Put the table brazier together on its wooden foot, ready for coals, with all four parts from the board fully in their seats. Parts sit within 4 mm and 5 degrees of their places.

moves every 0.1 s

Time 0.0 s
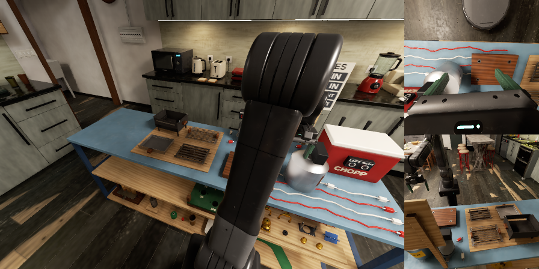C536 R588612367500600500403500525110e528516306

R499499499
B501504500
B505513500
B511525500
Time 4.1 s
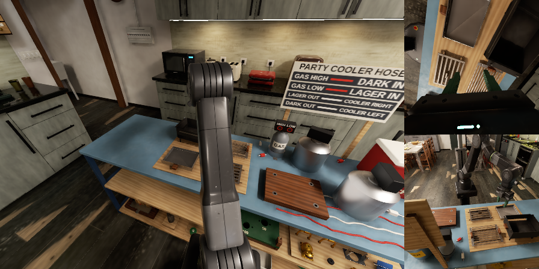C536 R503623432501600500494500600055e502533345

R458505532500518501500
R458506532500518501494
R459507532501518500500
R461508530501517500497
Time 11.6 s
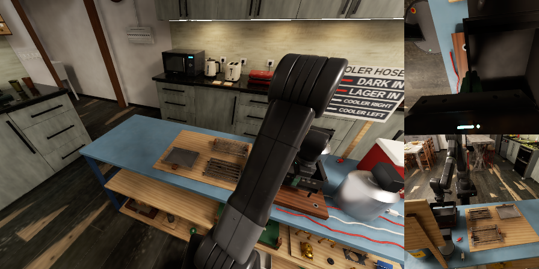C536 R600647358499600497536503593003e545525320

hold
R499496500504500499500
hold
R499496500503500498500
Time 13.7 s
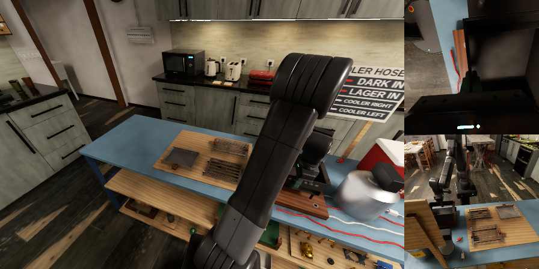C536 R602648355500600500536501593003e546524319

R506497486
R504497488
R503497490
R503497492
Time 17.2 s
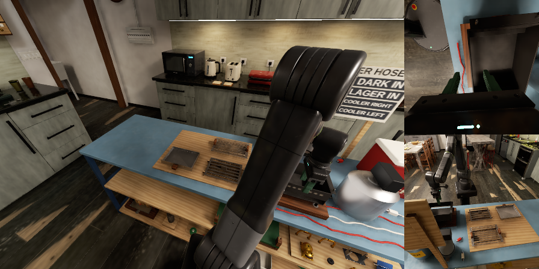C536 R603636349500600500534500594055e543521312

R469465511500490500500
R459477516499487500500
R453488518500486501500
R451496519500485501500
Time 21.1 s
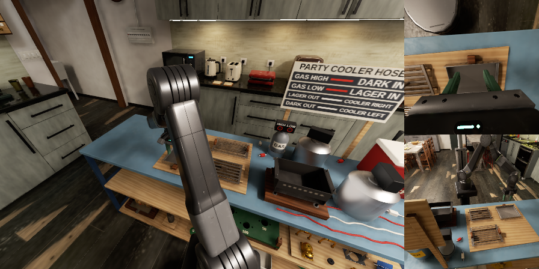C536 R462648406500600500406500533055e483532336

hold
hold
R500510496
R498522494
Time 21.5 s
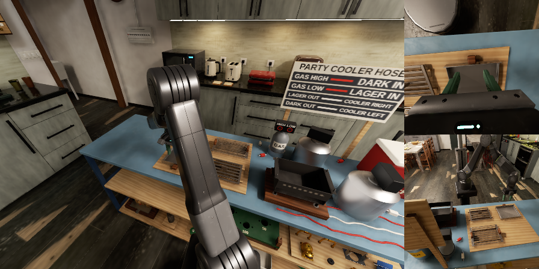C536 R462650405500600500406500533055e482533337

R497530493
R498533492
R499533493
R499529496
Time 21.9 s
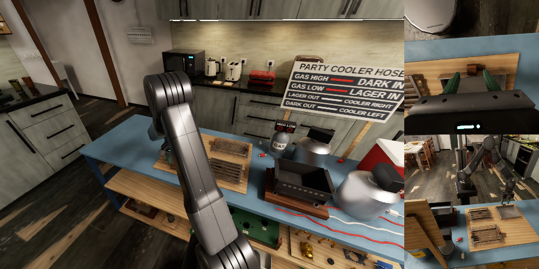C536 R460665403500600500406500533055e478538342

R500522497
R501514498
R501506499
R501502499
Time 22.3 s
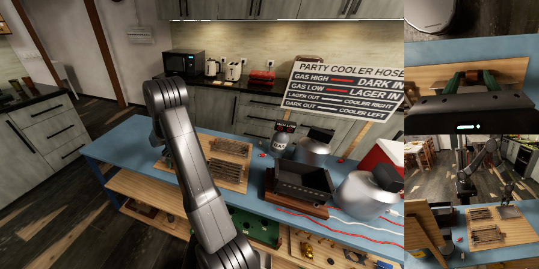C536 R460672402500600500406500533055e476541345

hold
R501499499500500500460
R500499499500500500460
R500499499500500500460
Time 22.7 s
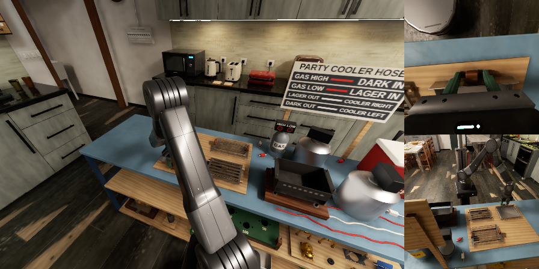C536 R460672402500600500406500533042e476542345

R501499499500500500460
R501499499500500500490
R501499499500500500490
R501499499500500500490
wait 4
R501487499
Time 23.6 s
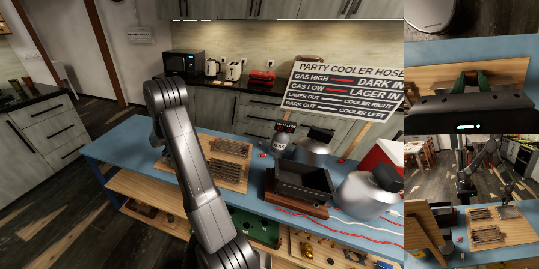C536 R460672402500600500406500533027e476542345

R503474498
R511464494
R522460488
R532463483501499500500
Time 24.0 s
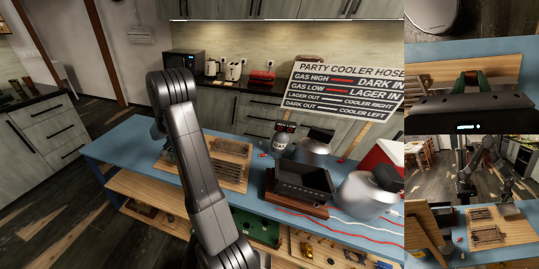C536 R465659399500600499406500533027e482533337

R538469479
R542475477
R544479477
R545483476
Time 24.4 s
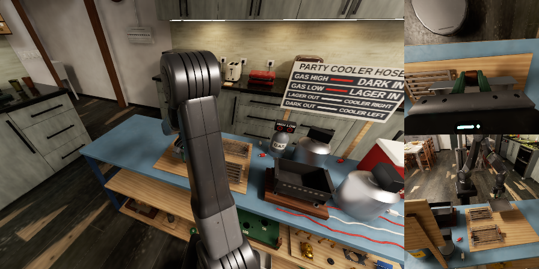C536 R483647390499600499405500532027e494523325

R546484476500499499500
R546485475
R546486475
R545486474501499499500
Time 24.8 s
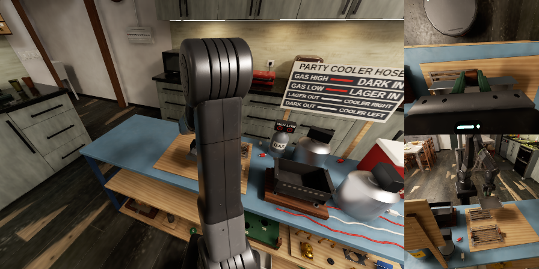C536 R503641379500600499405500532027e505518314

R544486473
R543487471
R543487470
R542486468500499500500
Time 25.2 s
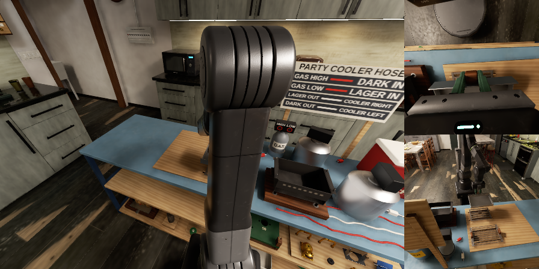C536 R522636367500600499405500531027e512514300

R540486467
R539487466
R538487466501499498500
R537487465
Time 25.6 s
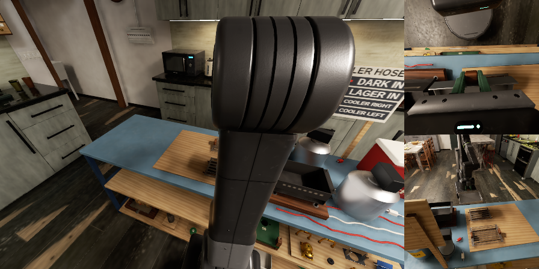C536 R539630352499600499404499529027e514513286

R536487463500499499500
R535486462
R534486461
R533487460
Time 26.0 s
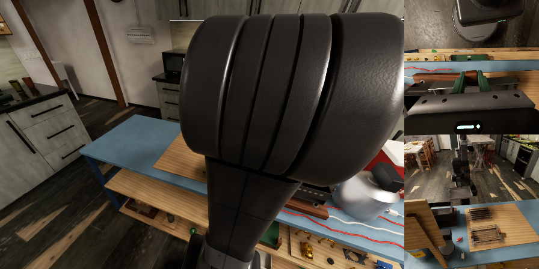C536 R554625336499600500404499529027e510513275

R532488459500499499500
R531488459
R531489459
R533494460
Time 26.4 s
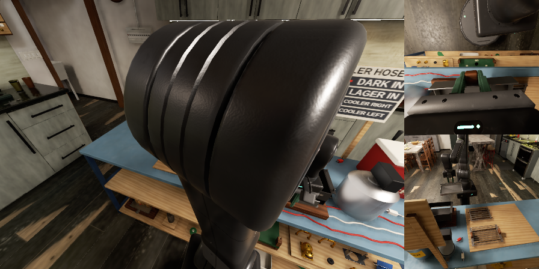C536 R568620317499600500404499528027e503514272

R535501461500499499500
R535513466
R534524472
R529535483
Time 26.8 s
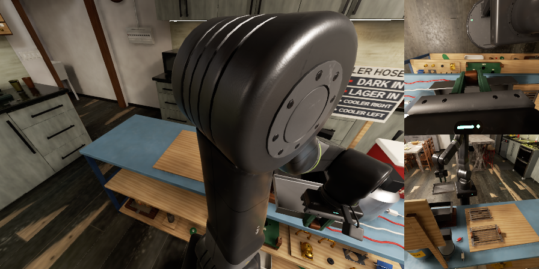C536 R582625302499600500404499527027e511513281

R524543493
R517547502500499499500
R512546507
R508539510
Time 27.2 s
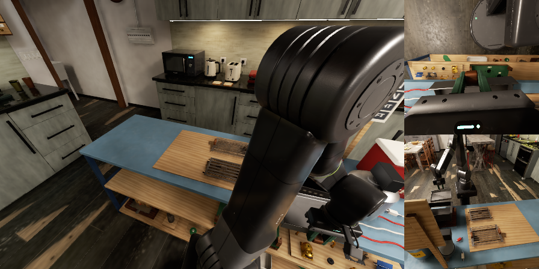C536 R590645301500600499404500527027e533515292

R505531510
R503522508
R501514505
R499507502
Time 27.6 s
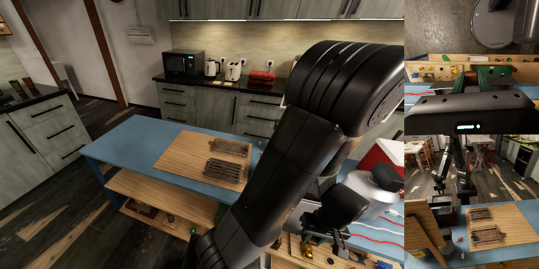C536 R592656304500600499404500526027e544518299

hold
hold
hold
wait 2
R498499502
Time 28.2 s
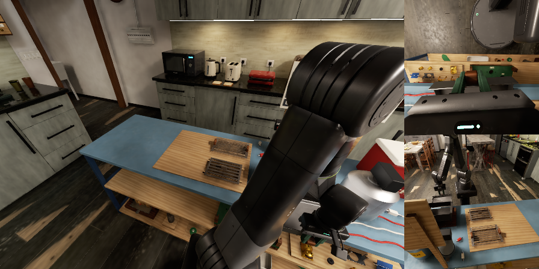C536 R592657305500600499404500526027e545519299

hold
hold
hold
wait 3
R501498504
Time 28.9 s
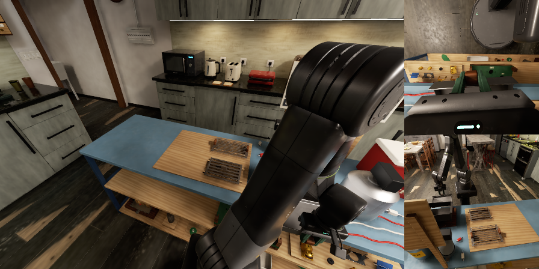C536 R592657305500600499404500526027e545519299

R503498507
R503498509
R503499510
R505499508
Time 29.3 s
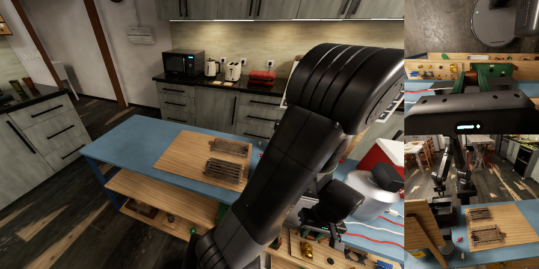C536 R594657309500600499404500526027e545519301

R506499506
R503499509502502499500
R499499512501504499500
R497499514501505500500
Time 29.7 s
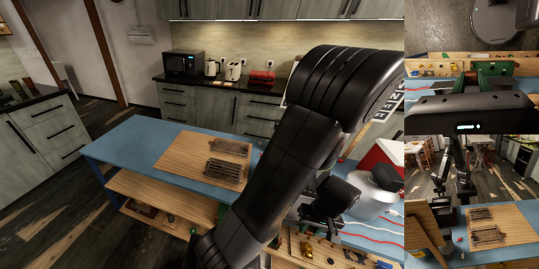C536 R595657313500600499404501530027e546520303

R496499514501506500500
R496499511501505500500
R496498508501503500500
R497498504501502500500
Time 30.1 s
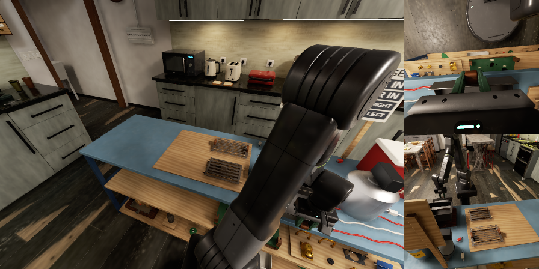C536 R593657317500600499407500536027e545520305

hold
R499499500
hold
R500499502
R503499511
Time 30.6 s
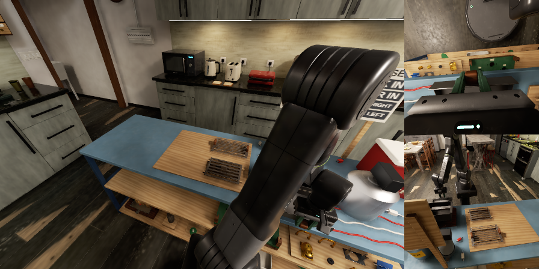C536 R593657319500600500407500536027e546520305

R507500521
R510500529
R512499533
R512499534
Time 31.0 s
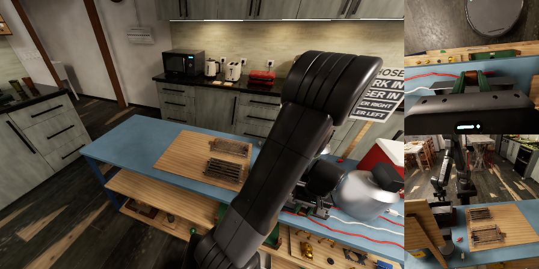C536 R598657331500600499407500536027e548523311

R512499532
R509499527
R507499521
R504499514
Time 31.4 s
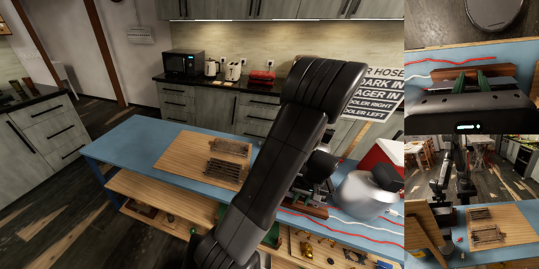C536 R603658342500600499407500536027e551526317

R503499509
R501499504
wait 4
R499499501500500500532
hold
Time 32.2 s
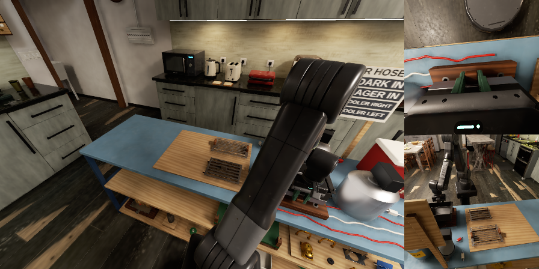C536 R603658344500600499407500536027e552526319

hold
hold
hold
hold
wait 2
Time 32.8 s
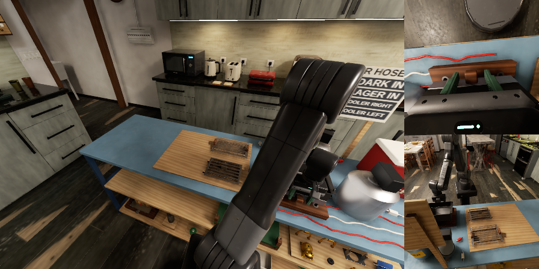C536 R603658344500600500407500536059e552526319

hold
hold
R499499499
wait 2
R499500499
hold
R499497499
R499488500
R499476500
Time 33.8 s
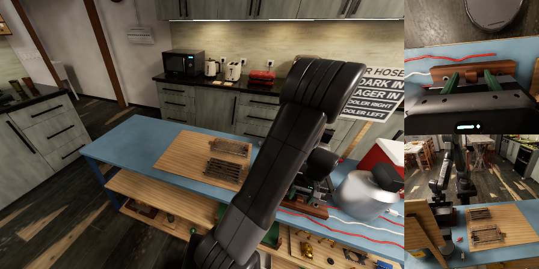C536 R603656344500600500407500536059e550526317

R497463500
R496454502
R492451505
R488453508
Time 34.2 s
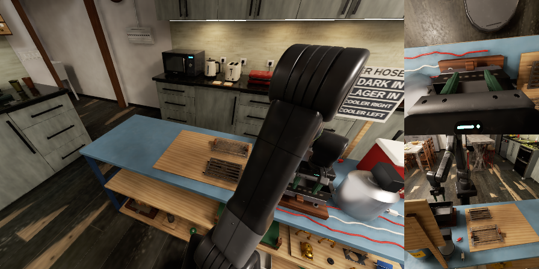C536 R602637345500600500407500536059e540519309

R477465515
R467480523500499500500
R461494528
R459503530
